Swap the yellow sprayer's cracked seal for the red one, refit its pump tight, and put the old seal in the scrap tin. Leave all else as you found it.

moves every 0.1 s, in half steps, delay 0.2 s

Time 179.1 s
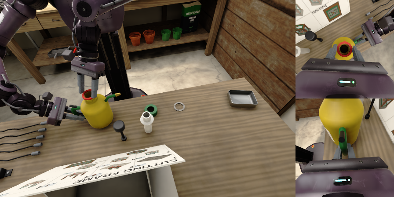C550 R422639346578561511514500401016e326582399 L437606347478587456410500544050e523526391

hold
hold
L502504502
L502508504
L502512504
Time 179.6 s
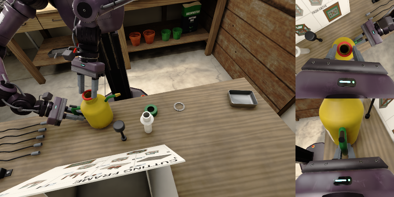C550 R421640346578561511514500401016e326582399 L437606347478587455410500544050e523526391

L502516504
L502520504
L502522504
L504522504
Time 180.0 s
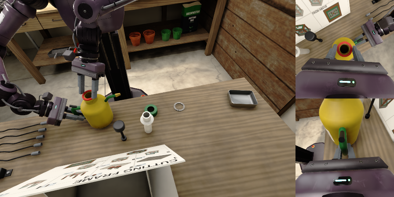C550 R421640346578561511514500401016e326582399 L437607347478586454410500543050e523526391

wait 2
L504512504
L504504504504500498518
hold
L502502504
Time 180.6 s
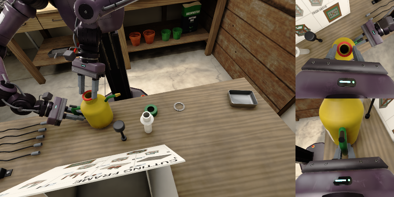C550 R421640346578561511514500401016e326582399 L437607347478586454410500543050e523527391

hold
hold
hold
L502496504
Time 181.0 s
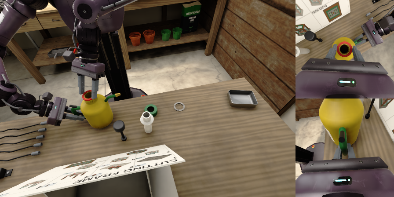C550 R421640346578561511514500401016e326582399 L437607347478586455410500543057e523527391

L508480502500498500500
L520464501500496500500
L546466495500490500500
L574478492500482500488
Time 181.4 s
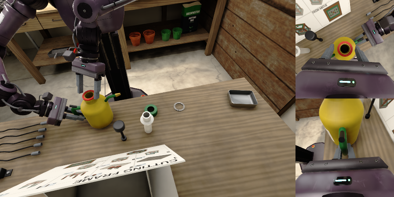C550 R421640346578561511514500401016e326582399 L438606347479587455410500543068e523526392

L600494487500476500500
L612502485500472500500e559504543
L618506485500470500500e557504547
L618508483500470498500
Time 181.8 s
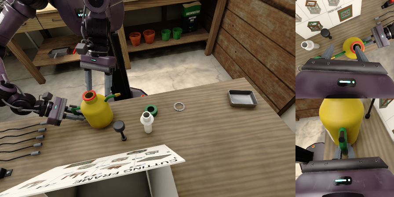C550 R421640346578561511514500401016e326582399 L453601344484587453405500531068e533524398

L614510485500472500500
L606514485498474500500
L582526482498480500500
L557538479498486500500
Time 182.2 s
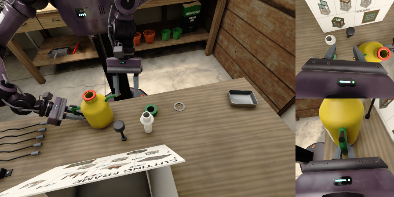C550 R421640346578561511514500401016e326582399 L479603340495587451400500509056e546527409

L528538483
L510530490
L502514496500498498500
hold
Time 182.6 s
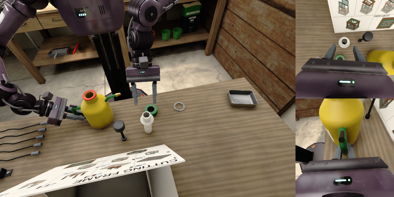C550 R422640346578561511514500401016e326582399 L492610336500586449400499498056e550532414

L498498502498500500500
hold
hold
hold
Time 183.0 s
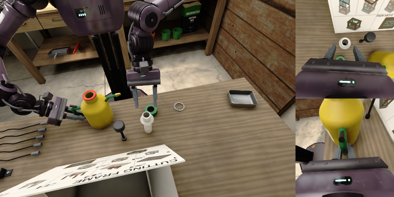C550 R422640346578561511514500401016e326582399 L493612335501586449400500498056e550532413

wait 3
L500496502
hold
hold
L500500502
L500508496
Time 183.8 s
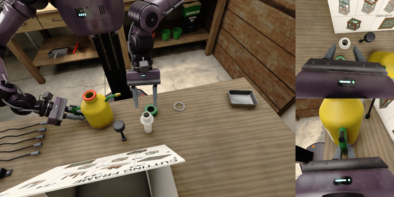C550 R422640346578561511514500401016e326582399 L493612335501586449400500498056e550532413

L500524488e490504486
L501536480
L501540476
L501536480
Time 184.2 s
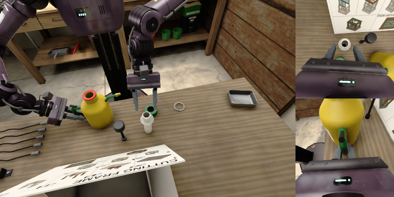C550 R422639346578561511514500401016e326582399 L492616333501586449400500498056e549533412

L500526488
L500514494
hold
hold
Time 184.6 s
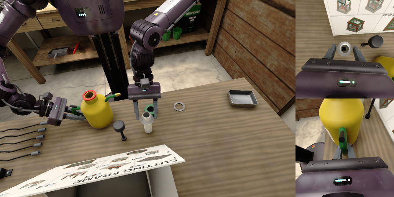C550 R422640346578561511514500401016e326582399 L492623328501586449400500498056e547536408

hold
L500498502500500500460
L500498502500500500460
L500498502500500500460
hold
L502498502500500500460
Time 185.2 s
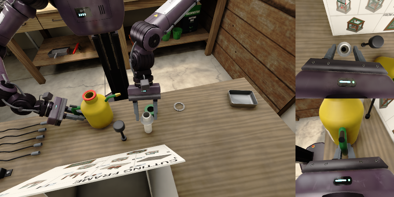C550 R422640346578561511514500401016e326582399 L492623328501586449400500498056e547537408

L502500502500500500465
hold
hold
L500488502
L500468502
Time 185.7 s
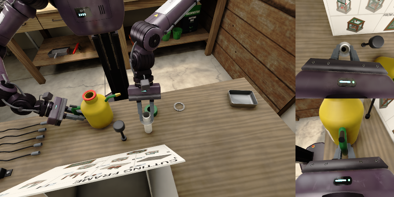C550 R422640346578561511514500401016e326582399 L493623328501586449400500498030e547537408

L500444502
L500424504
L498412504
L492410506500502500500e496458508
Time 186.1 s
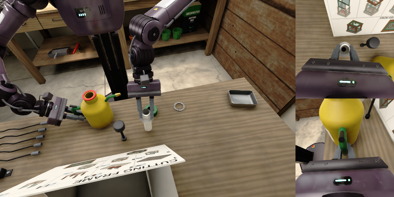C550 R422640346578561511514500401016e326582399 L492617328501586449400500498030e547534409

L480410513500506500500e492456506
L465410523500508500500e488460502
L449414531500512500500e484462498
L439420536500516500500e480462496
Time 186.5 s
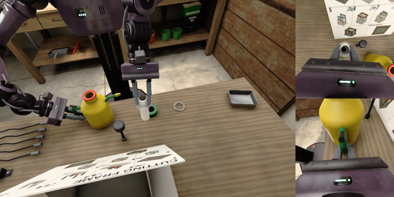C550 R422640346578561511514500401016e326582399 L490597329500586449400500500030e547525411

L439430536502516500500e476456497
L447442531500514500500e474450501
L459454525500510500500e480456505
L472468519500506500500e484464508
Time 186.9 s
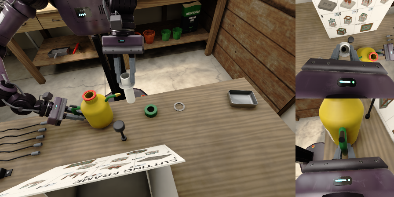C550 R422640346578561511514500401016e326582399 L478580337495586450401500511030e543516412

L486482512500504500500e488474508
hold
hold
L502498502500500502500
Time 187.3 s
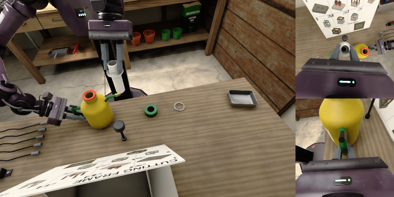C550 R421640346578561511514500401016e326582399 L471572340492586450401501516030e539507414

L500498502
L488498504500502500500
L470496509500508500500
L442494515500514500500
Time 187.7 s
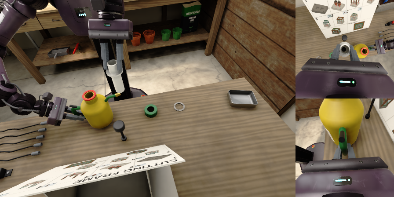C550 R421640346578561511514500401016e326582399 L471572340491586450401500516030e540507414

L414492518500522500500
L399492519500524500500
L399494521500524500500e447484469
L415504520500522502500
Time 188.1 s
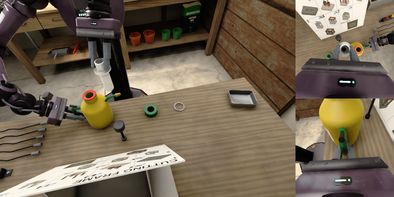C550 R422640346578561511514500401016e326582399 L458571343486586451404500527030e534505409

L442520515498516502500
L466536509498510502500
L486548506
L496552504
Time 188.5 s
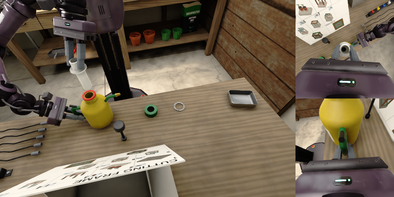C550 R421640346578561511514500401016e326582399 L440573346479586454409500541030e524504403

L502552504500500500500
L502552504
L502554504
L502554502e494522484
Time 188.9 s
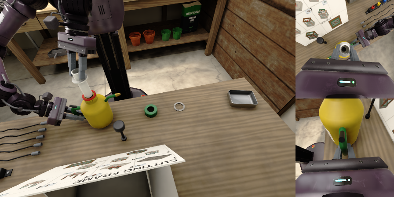C550 R421640346578561511514500401016e326582399 L437584347478586454410500543030e522509399

L502554502
L502546504
L502536504
L502528502
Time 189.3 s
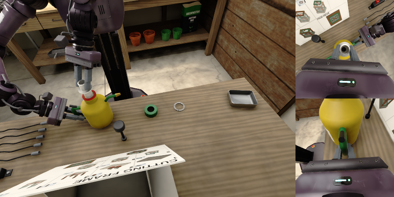C550 R421640346578561511514500401016e326582399 L437597347478586454410500543030e521514395

L502520502
L502510502
hold
hold
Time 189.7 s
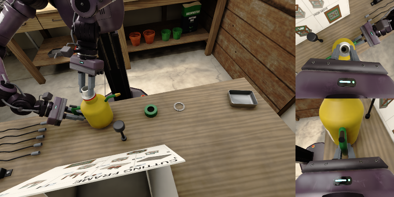C550 R421640346578561511514500401016e326582399 L437604347478586454410500543030e521517393

L502500504500500500522
hold
hold
L502500502
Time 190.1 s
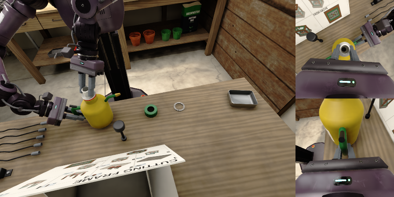C550 R421640346578561511514500401016e326582399 L437604347478586454410500543030e521518393

hold
hold
L502486502
L502464502
L510446504502494502500
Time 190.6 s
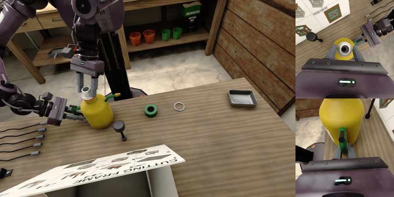C550 R421640346578561511514500401016e326582399 L437604347478586454410500543052e521518393

L524440505510482506500
L546454507518466510528e527484525
L568480510526450517500e537500525
L580500510532438519500e543516521
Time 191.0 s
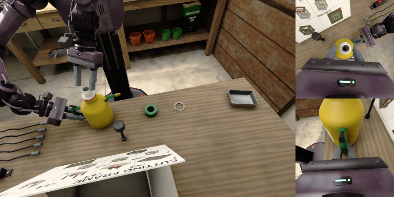C550 R421640346578561511514500401016e326582399 L440594347479587456407496538052e524514396

L584512510532432517500e540518519
L584518512530432513500
L582518514530432511500
L584516514530430509500e521500521
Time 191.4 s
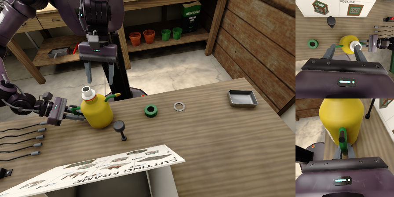C550 R421640346578561511514500401016e326582399 L456593349484593467402480491068e533515402

L584516514528428505500e513482522
L584514512524428503500e510484518
L584516512524428501500e506482516
L580524512522432499500e500492506
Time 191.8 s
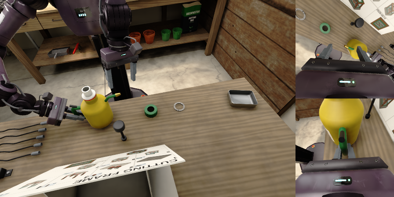C550 R421640346578561511514500401016e326582399 L474597351491598482424482438080e539516407

L572536510518436494500
L556554509514452494500
L532568507508474496500
L512576504502490498500
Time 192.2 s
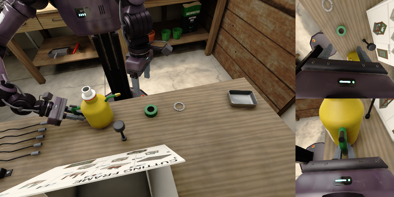C550 R421640346578561511514500401016e326582399 L492603353498600496466496406080e541515410

L504578504
L500576502500500500500
L500574502
L500564502
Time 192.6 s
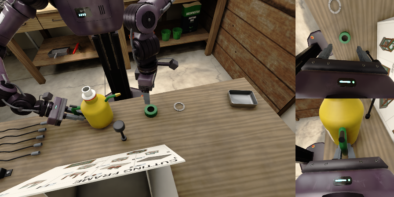C550 R422640346578561511514500401016e326582399 L496619354500600500478500402080e542523406

L500546502
L500526502
L500510502
hold
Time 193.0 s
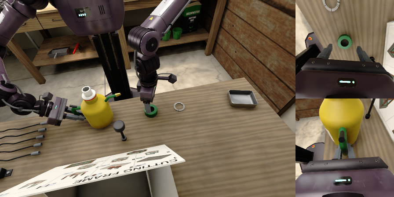C550 R422640346578561511514500401016e326582399 L496634354500600501478501402080e541530403

hold
hold
L500516502
L502536502
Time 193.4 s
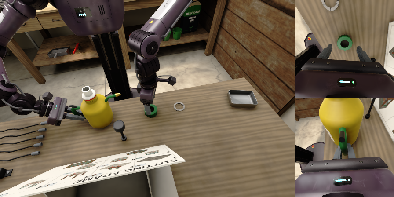C550 R422640346578561511514500401016e326582399 L496635354500600500478500402080e540531402

L502546504
L500546502
L500536502
L500524502
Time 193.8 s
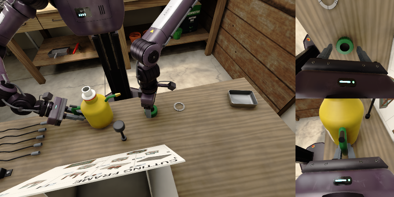C550 R422640346578561511514500401016e326582399 L496643354500600500478500402080e540535401

hold
hold
hold
L500500502500500500460
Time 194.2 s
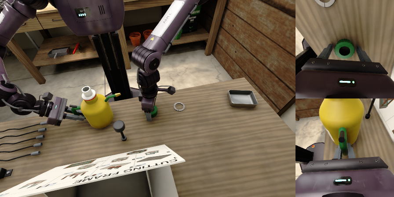C550 R422640346578561511514500401016e326582399 L496648354500600500478500402080e539538400

L500500502500500500460
L502500504500500500460
L502498504
L500498502500500500460
L500498502498500500460
L500498502498500500490
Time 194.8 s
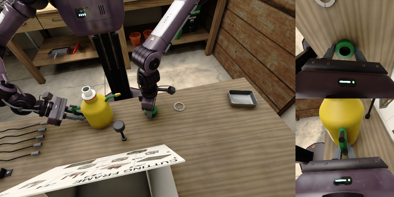C550 R422640346578561511514500401016e326582399 L496648354500600500478500402059e539538400

L502498502500500500490
L502488500500500500490
L500468502
L500440502e504466508
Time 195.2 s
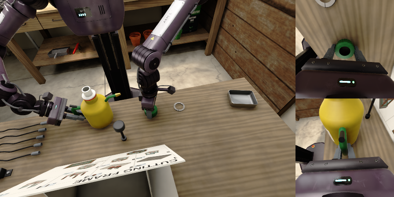C550 R422640346578561511514500401016e326582399 L496648354500600500478500402058e539538400

L500414502e506452514
L502400502e506450518
L500396502e504452518
L498394502502496500500e500454516
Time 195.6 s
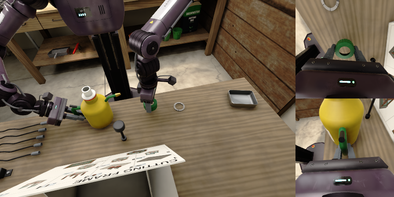C550 R422640346578561511514500401016e326582399 L496633354500600499478499402058e541531403

L492396502502492500500e494452514
L476406499500480500500e478444505
L452424497500458500500e460444491
L432446494500440500500e449456477
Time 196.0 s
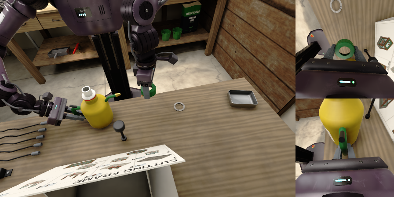C550 R422640346578561511514500401016e326582399 L495610353500600500483500401058e542520407

L422466494500432500500e441466471
L418476494500428500500e441480467
L418480494500428502500e437480468
L418482494500426502500e437486470
